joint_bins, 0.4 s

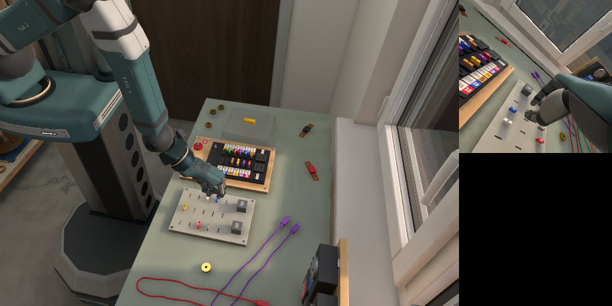R joints -83 50 123 -35 0, 101 493 775, 1 9 -100, 11 99 9, 5, tips 15 32 124, 15 61 126, 7 44 74. Torso joints 645. Base. Camera 628 658 1533, -66 -15 -73, -22 98 -1

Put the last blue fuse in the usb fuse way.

121 146 119 119 129 16 128 128 128 128 128 128 128 128 128 128 128 128 128
